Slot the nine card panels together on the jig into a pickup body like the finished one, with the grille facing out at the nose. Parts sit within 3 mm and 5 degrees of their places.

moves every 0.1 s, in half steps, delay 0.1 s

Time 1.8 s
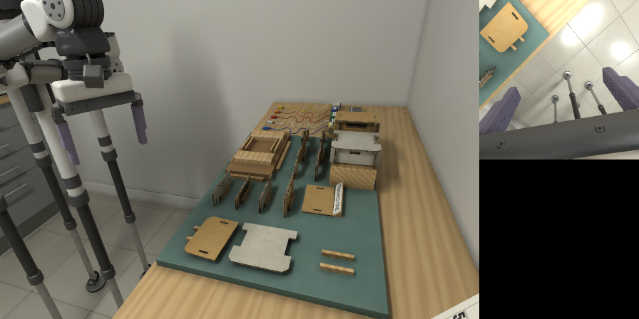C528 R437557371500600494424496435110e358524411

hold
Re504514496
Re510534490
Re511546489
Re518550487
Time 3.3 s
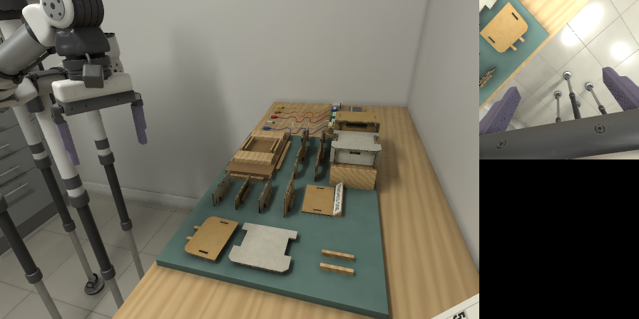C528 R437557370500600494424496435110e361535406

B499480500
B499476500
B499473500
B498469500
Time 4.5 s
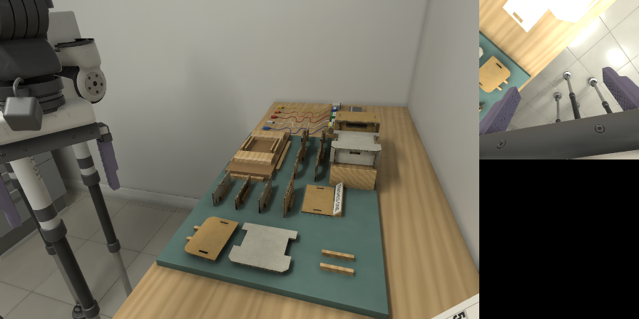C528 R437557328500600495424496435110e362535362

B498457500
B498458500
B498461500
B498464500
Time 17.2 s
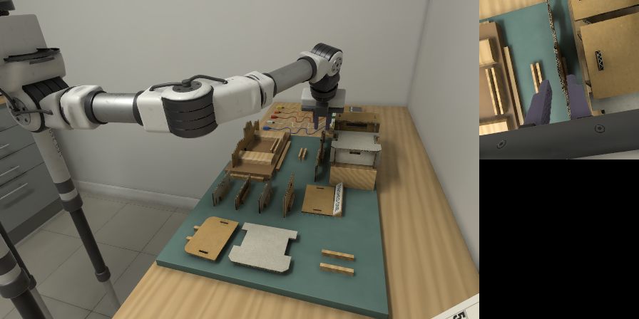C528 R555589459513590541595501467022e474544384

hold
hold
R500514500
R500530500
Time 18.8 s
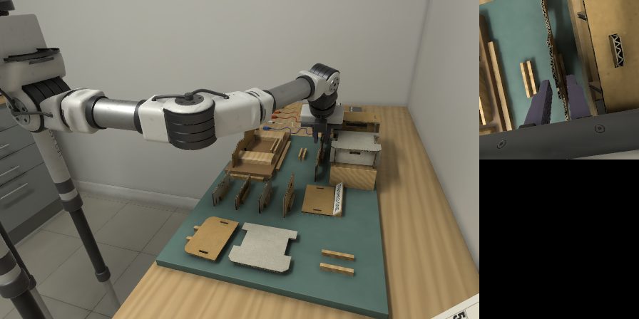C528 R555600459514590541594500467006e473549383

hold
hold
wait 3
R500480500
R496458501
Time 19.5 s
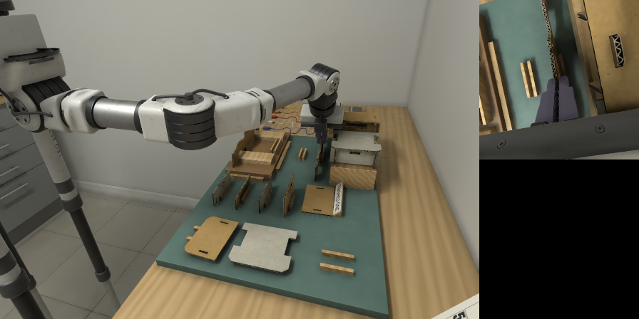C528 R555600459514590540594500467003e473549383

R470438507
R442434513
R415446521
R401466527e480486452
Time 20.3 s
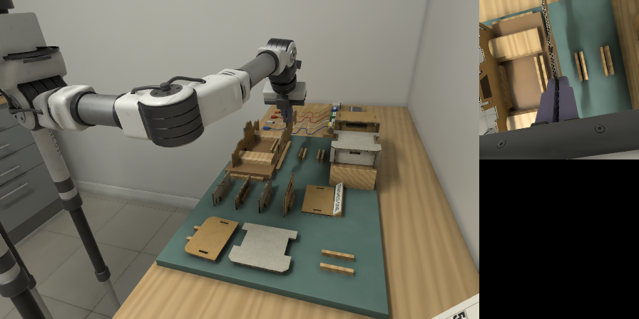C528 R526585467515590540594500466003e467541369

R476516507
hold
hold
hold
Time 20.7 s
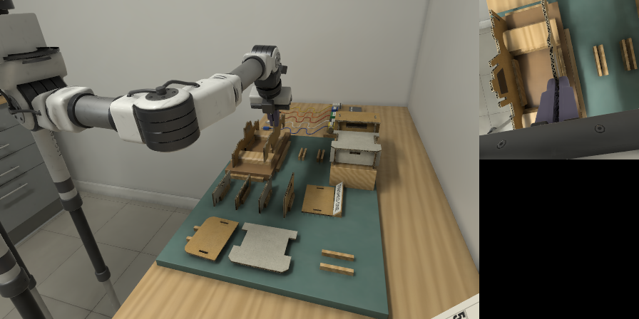C528 R521587469514590541594500467003e467542368

R500506500
R500514500
R500528500
R500538500
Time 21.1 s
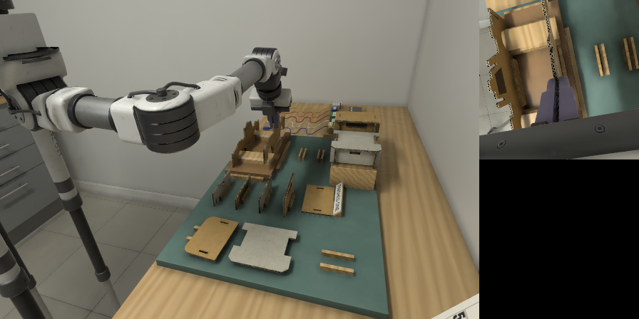C528 R521590469514590540594500467003e467543368

R500532500
R500518500
hold
hold
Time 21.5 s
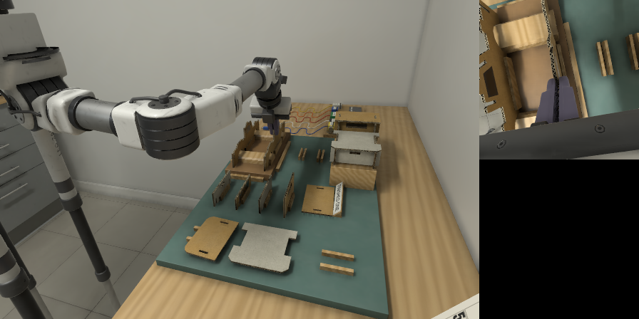C528 R521594469514590540594500467003e466545367

R500504500500500500515
hold
hold
hold
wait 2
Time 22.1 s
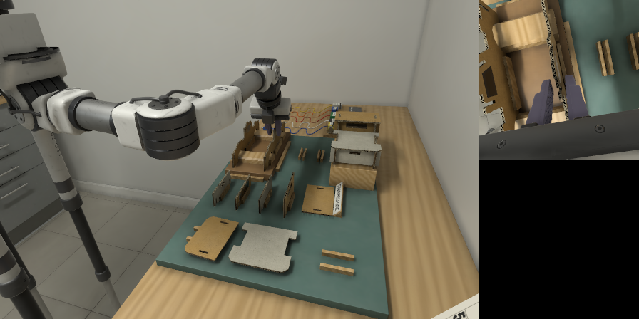C528 R521595469514590540594500467018e466546367

hold
hold
hold
hold
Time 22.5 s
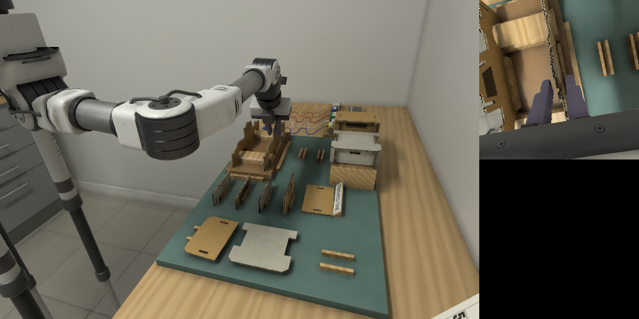C528 R521595469514590540594500467018e466546367

R500472500
R500448494
R492448462501500499500
R485466427506500497500
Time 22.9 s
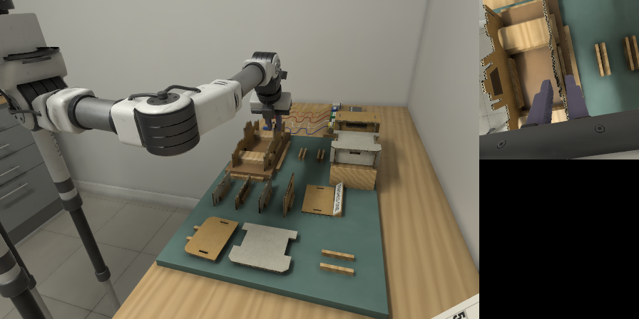C528 R521588468514590541594500467018e465542365

R480490403510500498500
R477508397511500497508
R479518396511500497500
R479524398511500497500
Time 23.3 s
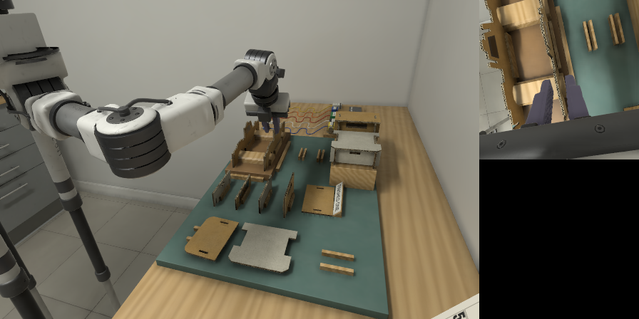C528 R516587447517587547594500466018e450548346

R479528398511500497500
R479532398510498496500
R480536400508498497500
R482540407510500498500
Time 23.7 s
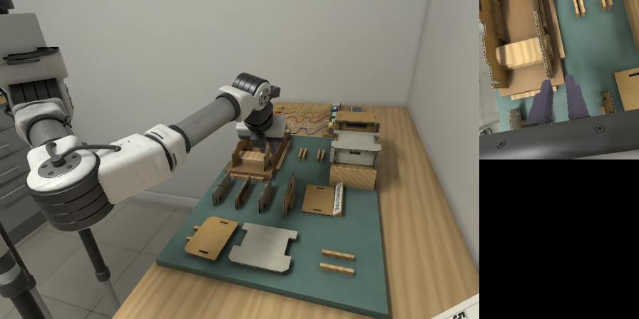C528 R512593425520582554594499467018e431558334

R485540429e437548478
R491534455503500500500e460536489
R497520480e480518495
R500508494500500500500e496502499
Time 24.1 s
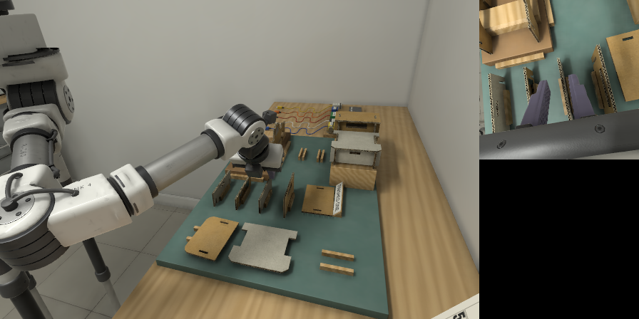C528 R509600412520580557594500467026e421566330

hold
R500500500
R500504500
R501524499
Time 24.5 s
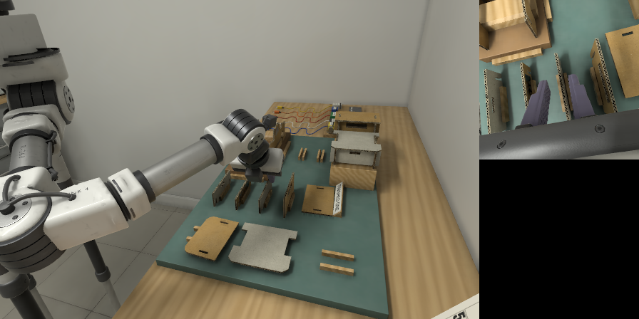C528 R509601412520580557594500467026e421565330

R503544497
R501546499
R499538499
R499522499
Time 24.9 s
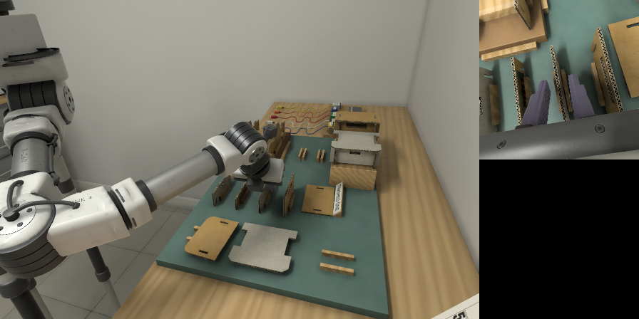C528 R509609411520580557594500467026e420570331

hold
hold
R501498501501500501474
hold
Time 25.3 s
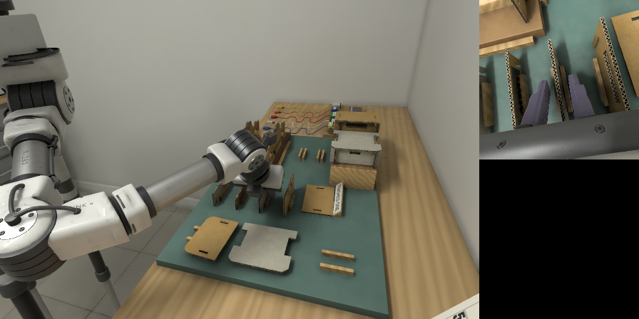C528 R509611411520580557594500467026e420570331

R500500500
hold
hold
hold
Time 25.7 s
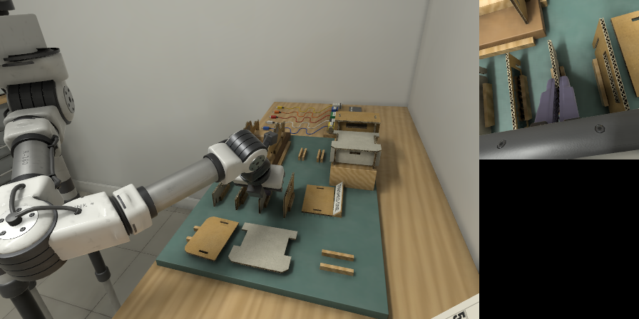C528 R509611411520579558594501467003e420570331

hold
hold
R500480500
R500458503499502501500
R503434514497512500500
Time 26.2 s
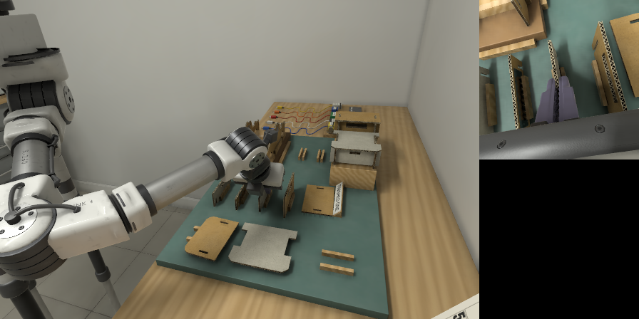C528 R509606411520580557594501466003e421568331

R505420530500524500500
R506424548501532499500
R508436561501536499500
R511448572500538500500e548454516
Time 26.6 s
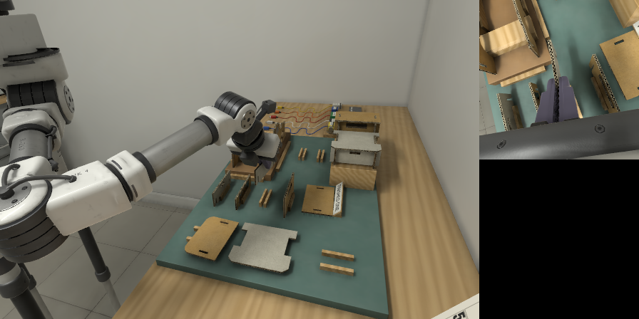C528 R510591421532580551585500447003e426557331

R512456576500540500500e558458526
R514464580500540500500
R512468582501540499500
R511474583501540499500
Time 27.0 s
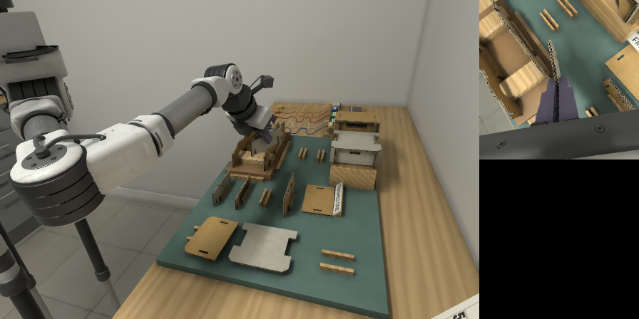C528 R513583437545580540566500425003e440548338

R511478586500540500500
R512482588500540500500
R514484586500540500500
R511488586500540500500
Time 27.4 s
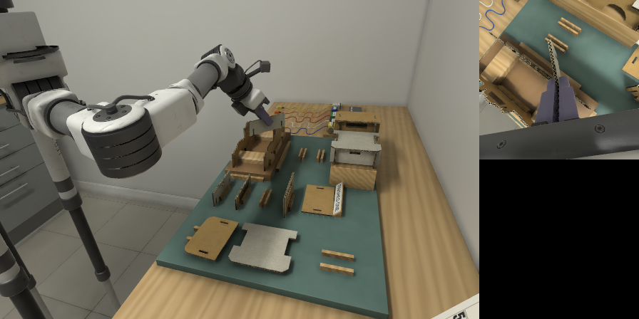C528 R516579456555580525542500409003e458541355

R511492586500540500500
R512496588500538500500
R512500588500538500500
R512504588501538499500
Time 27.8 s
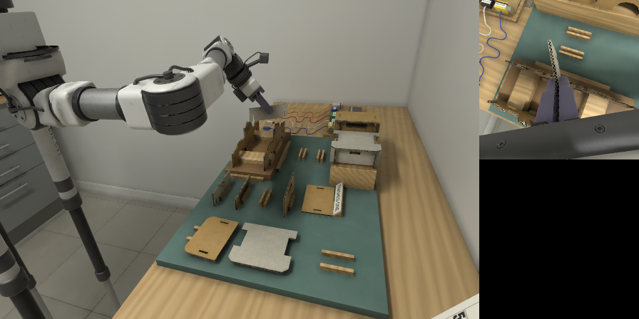C528 R519578475559580509515500401003e472537380

R511506586500540497500
R510512588499540499500
R508520586500538500500
R510532582500536500500
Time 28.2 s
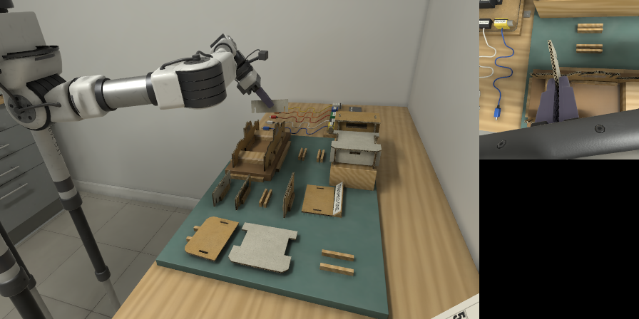C528 R521580493559580491485499401003e478537409

R509542573500534500500
R506548551500524500500
R503544528501512499500
R502528510501504499500
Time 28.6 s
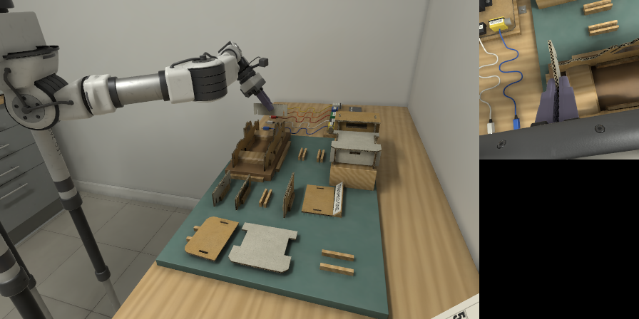C528 R522590505557580480467499405003e476541427

hold
hold
hold
R500506500
R499514499501500501500
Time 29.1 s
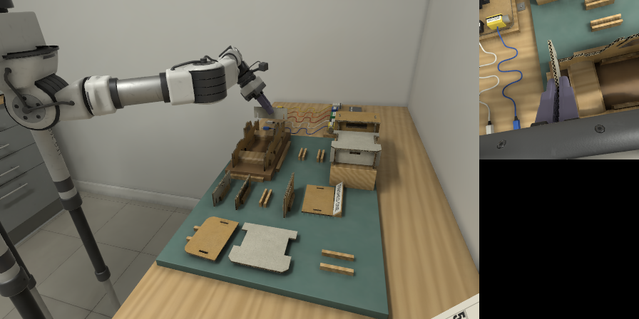C528 R523591505557580480467500406003e476542428

R499524499
R500530500
R500534500
R500534500
